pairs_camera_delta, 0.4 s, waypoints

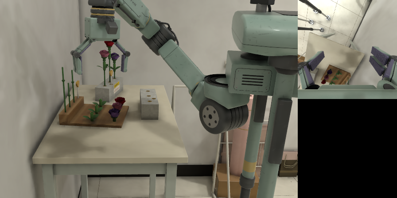R -131 -74 910, -5 96 26, -89 7 -44, 120. Base. Camera 531, 2 -95 -32

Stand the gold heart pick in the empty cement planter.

position x=-30 y=-10 z=+109 rotation rx=-5.9 ry=+22.5 rz=+10.3 | base forward=+0 left=+0 turn_left=+0.0
